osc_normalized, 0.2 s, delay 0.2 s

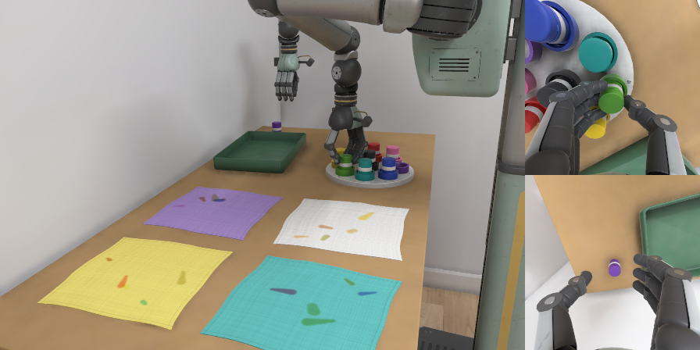R 638 -390 160, 0 -1 -100, 0 100 -1, 61, tips 0 -40 145, 23 39 147, 0 38 147, -23 38 147. L 319 -13 60, 0 0 -100, 61 79 0, 30, tips 0 23 145, 23 -16 145, 0 -25 147, -23 -14 145. Base. Camera -30 1188 443, 42 -84 -33, -90 -44 -4

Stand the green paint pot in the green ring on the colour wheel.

[0.000, 0.000, 0.000, 0.000, 0.000, 0.000, 0.03, 0.000, 0.000, 0.000, 0.000, 0.000, 0.000, 0.000, 0.000, 0.000, 0.000, 0.000, 0.000, 0.000, 0.000, 0.000, 0.000, 0.000, 0.000, 0.49, 0.000, 0.019, 0.000, 0.000, -0.018, 0.001, 0.000, -0.020, 0.000, 0.000, -0.007, 0.000, 0.000, 0.000, 0.000]
